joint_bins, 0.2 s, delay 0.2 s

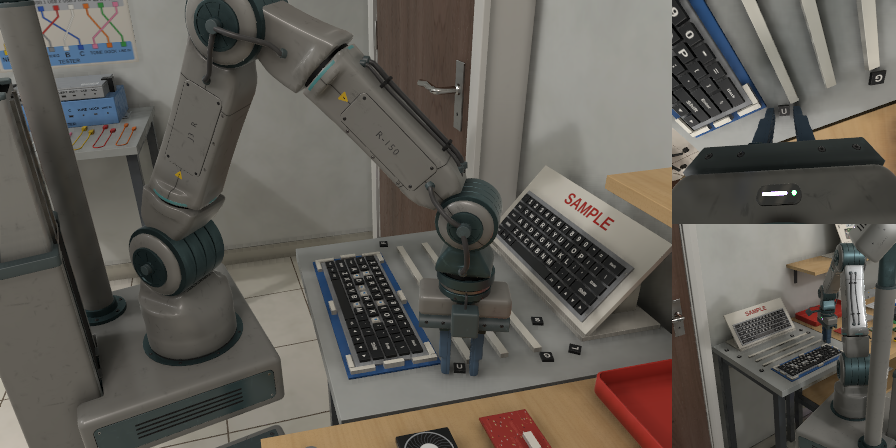R joints 54 21 7 114 -3 45 -101, 357 -329 14, 0 1 -100, 82 -57 0, 26. Torso joints 345. Base. Camera -25 -799 518, 37 82 -44, 90 -43 -5

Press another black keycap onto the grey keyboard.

128 128 128 128 128 128 128 28 128 128 128 128
